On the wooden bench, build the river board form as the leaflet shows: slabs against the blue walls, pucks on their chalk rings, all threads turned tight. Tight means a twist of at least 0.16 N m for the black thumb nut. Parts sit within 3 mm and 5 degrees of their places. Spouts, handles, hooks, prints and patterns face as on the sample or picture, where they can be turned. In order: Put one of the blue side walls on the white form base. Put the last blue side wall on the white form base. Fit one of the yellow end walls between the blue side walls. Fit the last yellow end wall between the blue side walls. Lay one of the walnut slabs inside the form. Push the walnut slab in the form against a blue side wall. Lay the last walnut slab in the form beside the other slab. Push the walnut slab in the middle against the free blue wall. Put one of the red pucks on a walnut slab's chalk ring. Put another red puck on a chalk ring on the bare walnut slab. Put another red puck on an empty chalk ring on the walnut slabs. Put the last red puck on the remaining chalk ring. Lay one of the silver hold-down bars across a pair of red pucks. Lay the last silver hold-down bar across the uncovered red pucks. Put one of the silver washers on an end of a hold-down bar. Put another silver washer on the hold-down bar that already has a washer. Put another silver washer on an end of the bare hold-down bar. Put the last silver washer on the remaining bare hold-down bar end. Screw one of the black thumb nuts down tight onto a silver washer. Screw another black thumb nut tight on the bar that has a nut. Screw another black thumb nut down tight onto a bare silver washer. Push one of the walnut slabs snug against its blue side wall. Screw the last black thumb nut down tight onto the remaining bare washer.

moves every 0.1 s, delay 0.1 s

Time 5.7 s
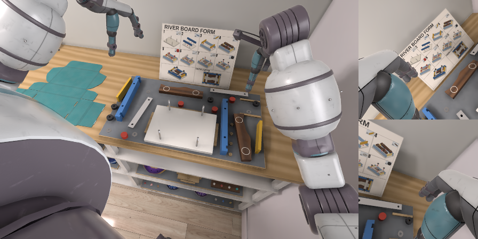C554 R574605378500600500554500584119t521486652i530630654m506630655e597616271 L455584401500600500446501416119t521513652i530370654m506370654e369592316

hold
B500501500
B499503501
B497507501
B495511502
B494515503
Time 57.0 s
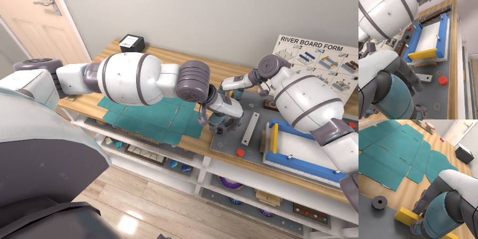C554 R560654388500600500410500543006t521543654i530569656m506571655e615598274 L542629338500600501402500478033t521468653i530415655m506415654e404586351

Ri499478490m501490495
R500499500i502477491
R500493500
R501486499
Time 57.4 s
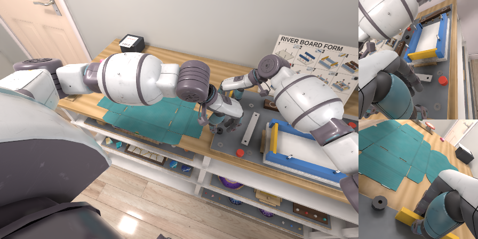C554 R560653388500600500410500543006t520544653i529569656m506570654e615598274 L542629338500600501402500478033t521468653i530415655m506415654e404586351

R506477495
R514471489e519488491
R525470479e527488481
R534472471e532489473
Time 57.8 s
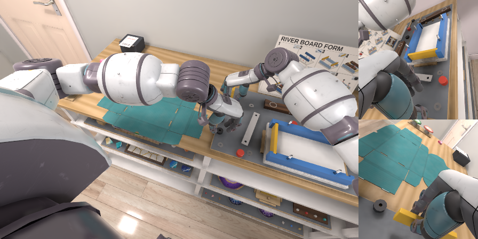C554 R564644385500600500410500543006t521543654i533567656m507571654e619595272 L542629338500600501402500478033t521468653i530415655m506415654e404586351

R541476466
R543478465
R544482464499499500500
R544483464
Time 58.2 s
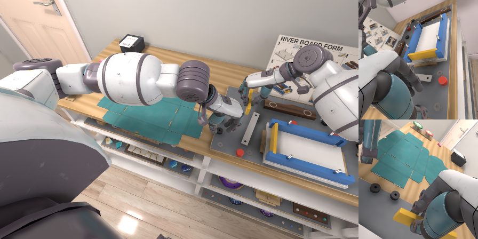C554 R579634372500600501410500543006t521543654i533567656m507571654e632591260 L542629338500600501402500478033t521468653i530415655m506415654e403586351

R544487463t505531487e527491461
R545489462e525491460
R546493461499499501500e522492459
R546496462e519493460
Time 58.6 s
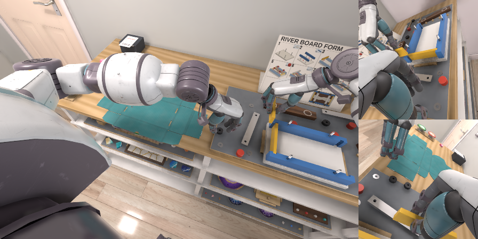C554 R597629357501600501409500542006t522543653i533567656m507571654e643588244 L542629338500600501402500478033t521468653i530415655m506415654e403586351

R545500462e517494460
R545500462e516494461
R545499463t506531488e514492461
R545500463500499500500e512491462
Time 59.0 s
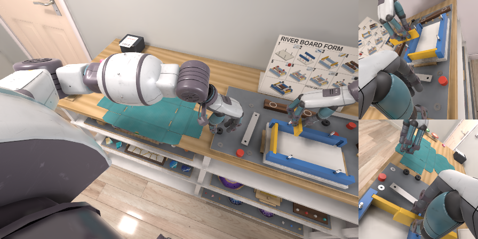C554 R616628342500600501409500541006t522543653i533567656m507571654e651585227 L542629338500600501402500478033t521468653i530415655m506415654e403586351

R545500462
R545501462
R544501462
R544500464
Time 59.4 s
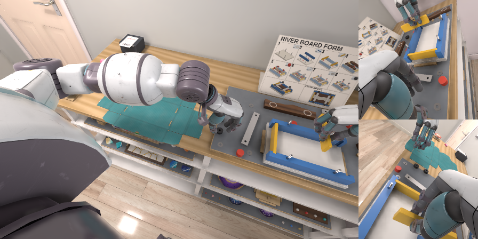C554 R634628327500600501409499540006t522543654i533567656m507571654e655582212 L542629338500600501402500478033t521468653i530415655m506415654e403586351

R540501467499499499500e506488473
R534504471e505490478
R526512478e502495484
R518522485499500500500
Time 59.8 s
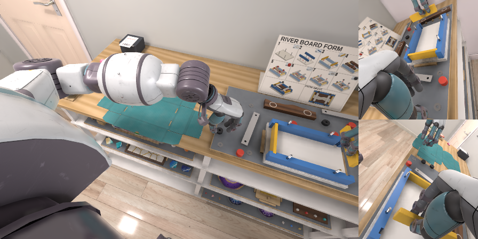C554 R649629314500600501408500540006t522543654i533567656m507571654e658578200 L542629338500600501402500478033t521468653i530415655m506415654e403586351

R510522493
R503518497t506532487i496478489
R500509500
hold
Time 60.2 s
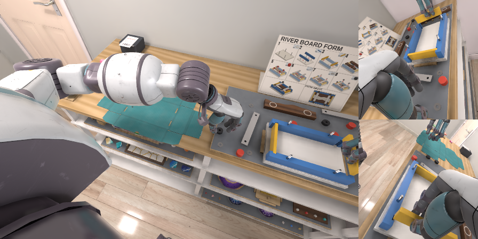C554 R653637311500600500408500540006t521543653i527569655m507570654e657580197 L542629338500600501402500478033t521468653i530415655m506415654e403586351

Rt508531488i504478491m500493497
hold
Ri502477490m500494497
R500501500500499500500t504531487i496476489
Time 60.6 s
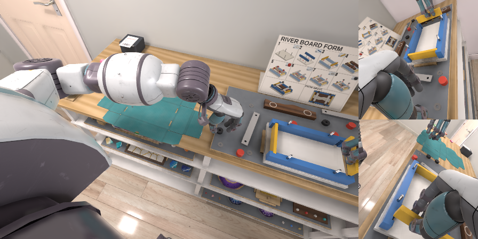C554 R653637311500600500408500540006t524543654i533569656m506569654e657580197 L542629338500600501402500478033t521468653i530415655m506415654e404586351

R500500500500496501500
R500500500500493501500
R500499500500490502500i492477489m500490495
R500501500500490501500
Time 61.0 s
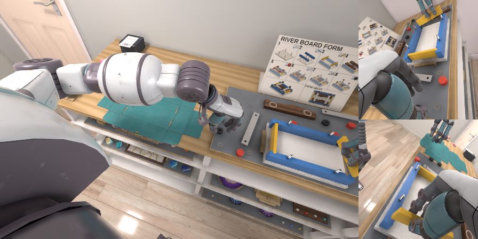C554 R653637311499600500406499533006t524542654i537566655m506571654e657581199 L542629338500600501402500478033t521468653i530415655m506415654e404586351

R500502500500492501500
Ri499478491
R500501500499498500500
hold
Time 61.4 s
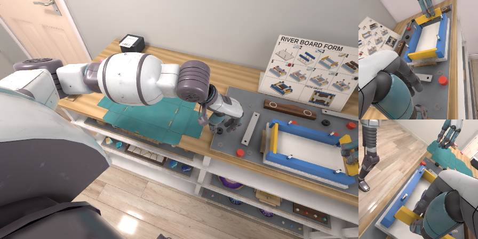C554 R653638311498600500403498524005t523543653i529569656m506569653e656581202 L542629338500600501402500478033t521468653i530415655m506415654e404586351

hold
hold
R500500500501503501500
R501501500502507502500i499476490m501493497
R502503500502508502500
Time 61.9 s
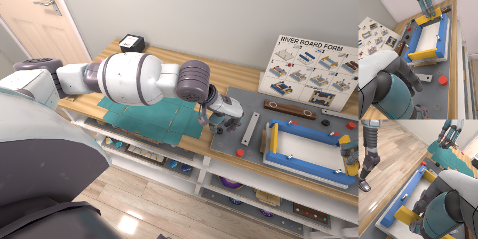C554 R653638311498600500403498525005t523543653i530569656m506569653e656581203 L542629338500600501402500478033t521468653i530415655m506415654e404586351

R501505500502505501500
R500506500501502500500t505531488i505477490m500495498
R500507500
R500508500i502476490
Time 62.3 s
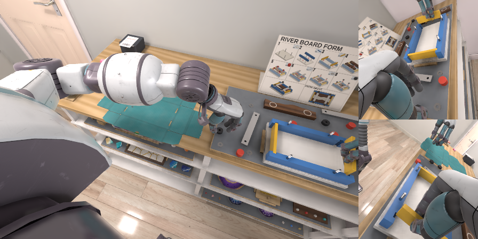C554 R653639312496600502405495532005t522544653i527570656m506568653e656582200 L542629338500600501402500478033t521468653i530415655m506415654e404586351

R500508500i494476489m501492496
R500508500
R500509499
R500500500
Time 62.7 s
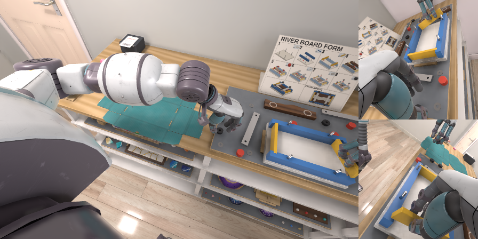C554 R653641312496600502406496533006t524542654i534566655m507572655e656583200 L542629338500600501402500478033t521468653i530415655m506415654e404586351

R501499500
hold
hold
hold
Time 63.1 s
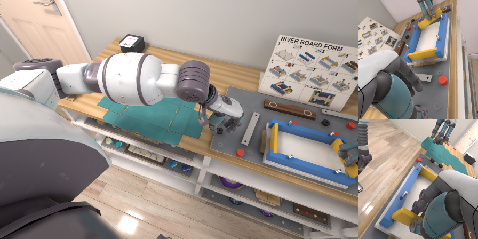C554 R653641311496600502405496532006t523543654i533566655m507571655e656583200 L542629338500600501402500478033t521468653i530415655m506415654e404586351

hold
R500496500
R500491500
hold
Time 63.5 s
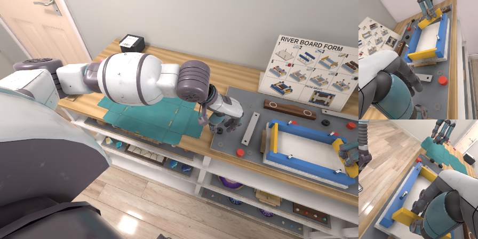C554 R653640311496600502405496532006t523542654i533566655m507571655e656583200 L542629338500600501402500478033t521468653i530415655m506415654e404586351

R500496500
hold
hold
hold
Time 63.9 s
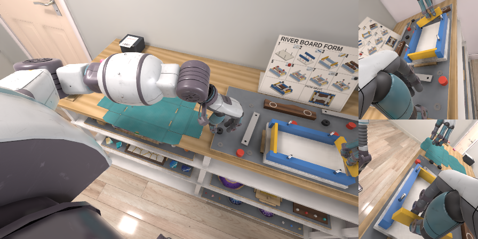C554 R653638311496600502405496532006t523542654i533566655m507571654e656582199 L542629338500600501402500478033t521468653i530415655m506415654e404586351

R500494500
R500489500
R500488500
R499493500501501500500
R500497500504504500500
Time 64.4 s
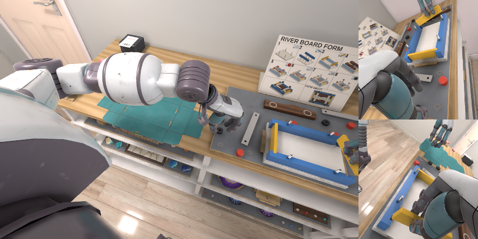C554 R653635311496600502405496532006t523542654i533566655m507571654e656581199 L542629338500600501402500478033t521468653i530415655m506415654e404586351

R500500500506507499500t505532487m500489495
R501504498507509499500
R500505499508509499500
R500507499507508499500
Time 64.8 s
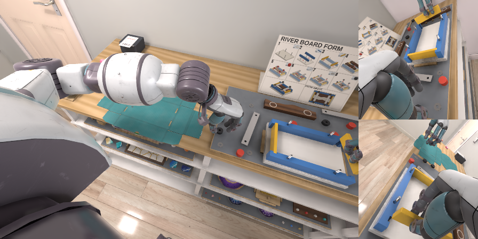C554 R653635312498600509408494540006t523542654i533566655m506571654e656581193 L542629338500600501402500478033t521468653i530415655m506415654e403586351

R499507500505505499500
R500505500
hold
hold
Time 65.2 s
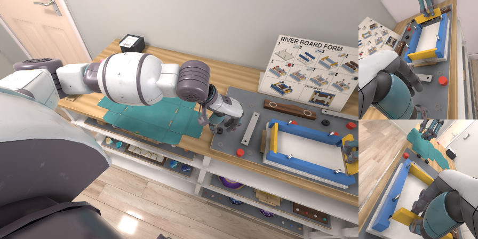C554 R653637312500599516412492546006t523542654i533566655m506571654e656582187 L542629338500600501402500478033t521468653i530415655m506415654e404586351

hold
hold
R499501500
R499503500500500499500
R499505500
